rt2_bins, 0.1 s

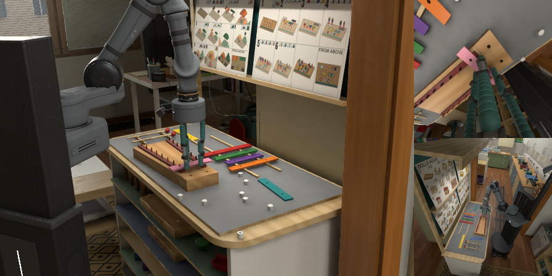R 345 -229 75, 0 1 -100, -58 -82 -1, 40. Base. Camera -839 -883 586, 85 43 -31, 44 -90 -4

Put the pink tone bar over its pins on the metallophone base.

0 128 128 128 128 128 128 193 128 128 128
